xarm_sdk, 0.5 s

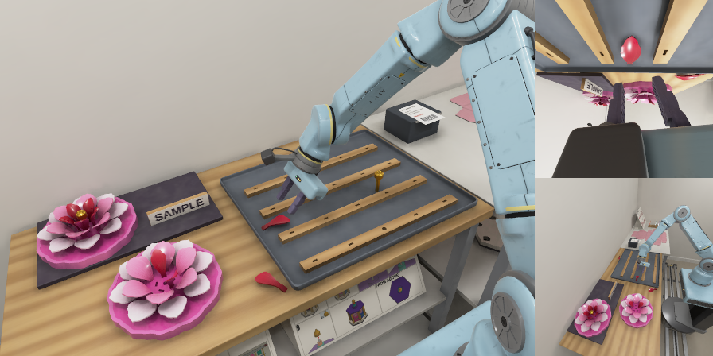R 565 94 80, 14 53 -84, -98 -5 -19, 36. Base. Camera -27 386 615, 74 -32 -59, -45 -89 -8
arm.set_servo_cartesian([565.3, 93.5, 80.3, -167.1, 31.0, -80.5])
arm.set_gripper_position(422)
base.move(0.0, 0.0, 0.0)

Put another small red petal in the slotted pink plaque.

arm.set_servo_cartesian([572.0, 63.5, 58.5, -178.8, 38.2, -95.6])
base.move(0.0, -0.1, 0.0)
